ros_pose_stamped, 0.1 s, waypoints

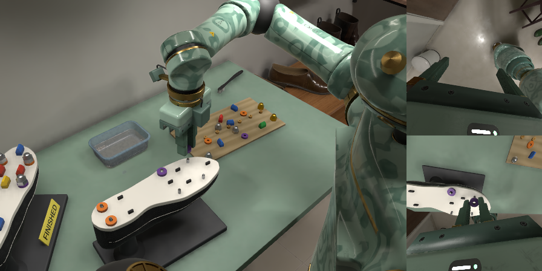R 442 -140 214, 0 0 -100, -33 -95 0, 20. L 202 580 300, 0 0 -100, 0 -100 0, 110. Base. Camera 273 466 787, 16 -74 -66, -97 -23 2
right_pose: {position: {x: 0.4422, y: -0.1399, z: 0.2140}, orientation: {x: -0.986, y: 0.165, z: 0.000, w: 0.000}}
right_gripper: {position: 0.0197}
left_pose: {position: {x: 0.2020, y: 0.5796, z: 0.3004}, orientation: {x: -1.000, y: 0.000, z: 0.001, w: 0.000}}
left_gripper: {position: 0.1100}
base: {forward: 0.0000, left: 0.0000, turn_left: 0.000}

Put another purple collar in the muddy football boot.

right_pose: {position: {x: 0.4363, y: -0.0887, z: 0.2123}, orientation: {x: -0.987, y: 0.162, z: -0.002, w: 0.003}}
right_gripper: {position: 0.0003}
left_pose: {position: {x: 0.2020, y: 0.5797, z: 0.3004}, orientation: {x: -1.000, y: 0.000, z: 0.000, w: 0.000}}
base: {forward: -0.0001, left: -0.0001, turn_left: 0.000}
